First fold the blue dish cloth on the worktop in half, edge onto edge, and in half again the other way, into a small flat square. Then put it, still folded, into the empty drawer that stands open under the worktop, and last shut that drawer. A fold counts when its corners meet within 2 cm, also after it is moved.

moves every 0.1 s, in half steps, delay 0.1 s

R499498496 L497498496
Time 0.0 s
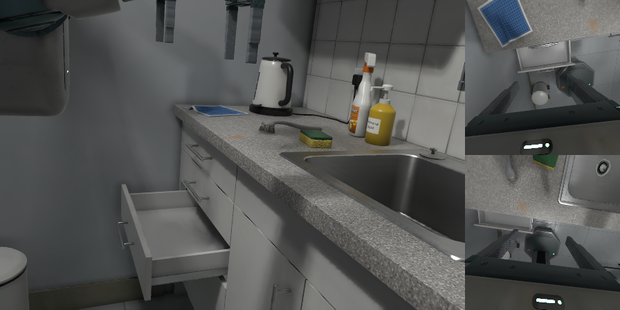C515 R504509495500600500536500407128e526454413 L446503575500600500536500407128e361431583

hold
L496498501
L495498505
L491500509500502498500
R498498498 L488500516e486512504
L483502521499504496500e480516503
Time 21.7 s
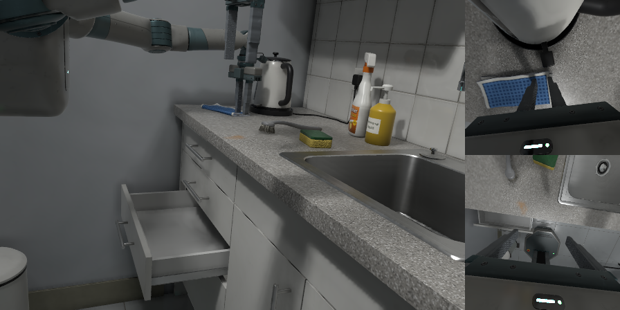C515 R504509495500600500536500407128e526454413 L514563622500600500572500431019e436498588

L499502496500500500491
L498502498500500500491
L498504498500500500495
L498502498500500500495
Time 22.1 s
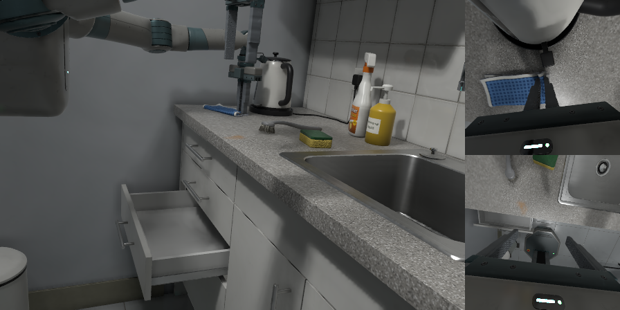C515 R504509495500600500536500407128e526454413 L514563622500600500572500431007e436498587

L499504496
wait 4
L496480501
L491454506
L482428517
L470414529
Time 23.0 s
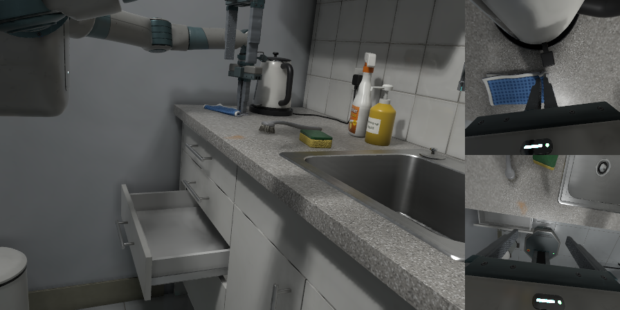C515 R505510495500600500536500407128e526454413 L514561623500600500572500431007e436497588

L456420543
L444436557
L437472565e485474510
L438502567
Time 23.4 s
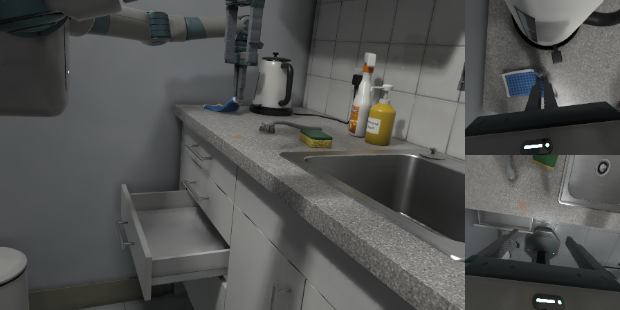C515 R504509495500600500536500407128e526454413 L509549629500600500572500431007e433491590

L446532557
L460546543
L472554527
L482552515
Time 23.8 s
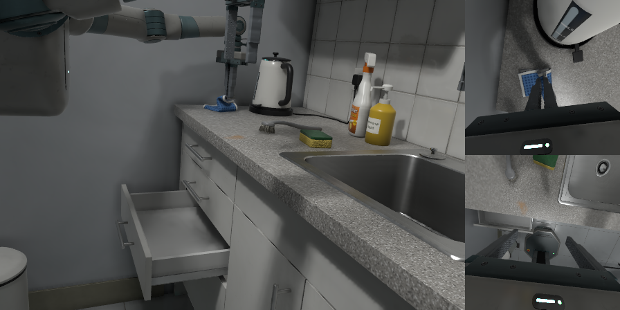C515 R504509495500600500536500407128e526454413 L501552639500600499572499431007e430491591

L489536506
hold
hold
hold
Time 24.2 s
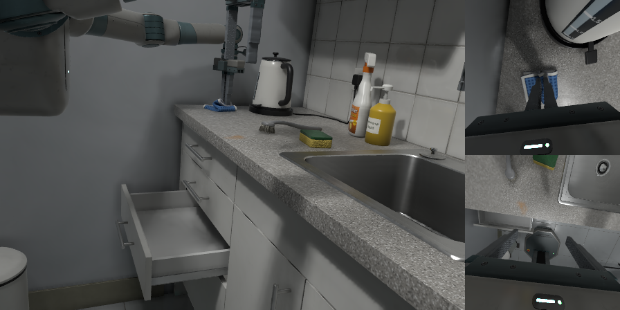C515 R504509495500600500536500407128e526454413 L499559641500600500572500431007e429494592

hold
L499500496500500500519
hold
hold
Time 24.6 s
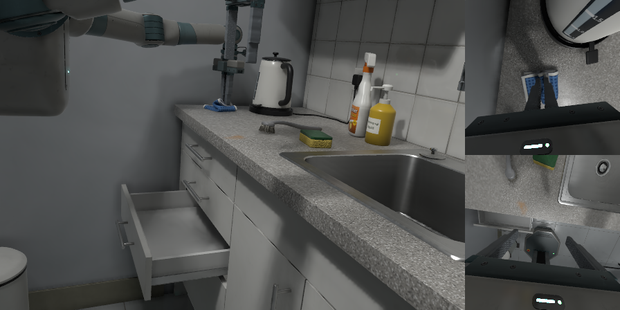C515 R504509495500600500536500407128e526454413 L498559641500600500572500431022e429494592

hold
L497488496
L496470499
L498446500502500500500
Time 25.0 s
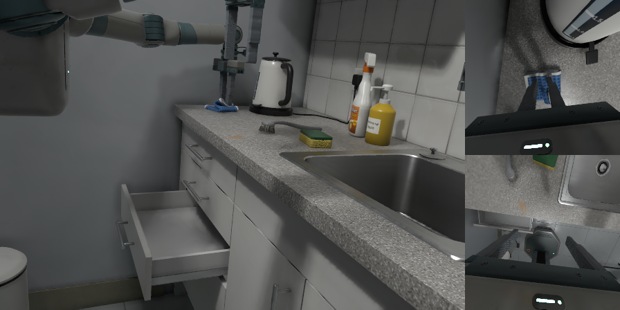C515 R504509495500600500536500407128e526454413 L499558641500600499572500431026e429494591

L503426504504500497500
L507420505507500495500
L511426504507500495500
L511444502505500495500
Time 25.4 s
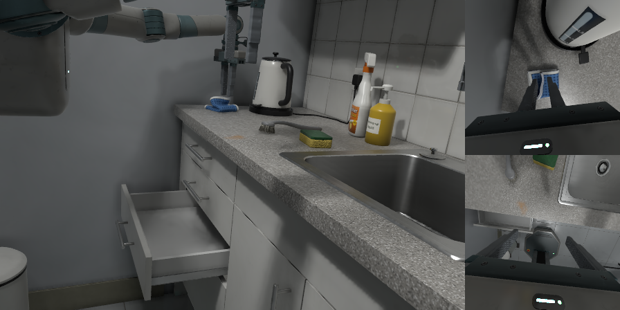C515 R504509495500600500536500407128e526454413 L499548643502600502572500431026e429490592

hold
hold
hold
L499494496502500500500
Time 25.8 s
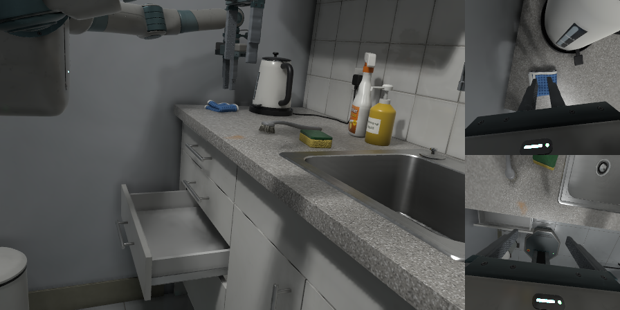C515 R505509495500600500536500407128e526454413 L501543643503600503572500431026e429487592

hold
L497496496
hold
L494508491500502500528
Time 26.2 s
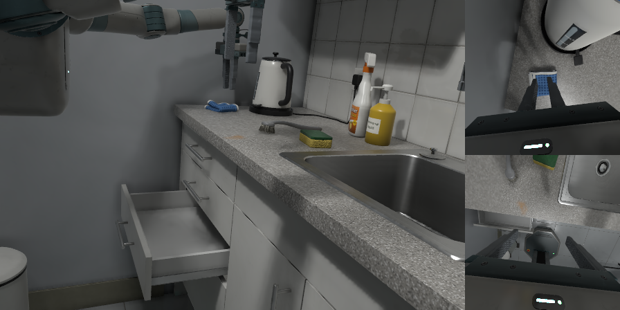C515 R504509495500600500536500407128e526454413 L501543643503600504572500431026e429487592

L487524484498502502500
L479546473496504503500
L470564466495506505500
L470570464495506505500e471536511
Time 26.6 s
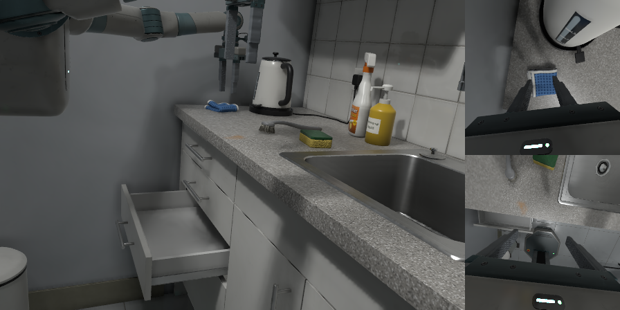C515 R504509495500600500536500407128e526454413 L499548641502600503571500430054e427489593

L475564470495506505500
L480554477
L489544483
L492534489498502500500
